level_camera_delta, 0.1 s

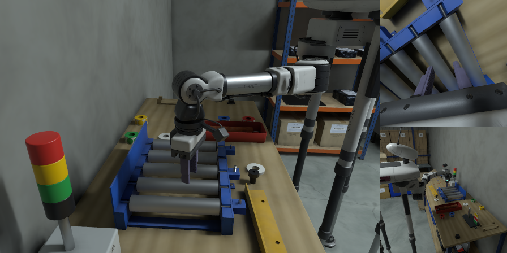R 1 390 569, 1 100 0, -36 1 -93, 40. Base. Camera 500, 0 42 91, 100 -1 0

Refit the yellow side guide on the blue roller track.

R525500481500519500490 B500500500
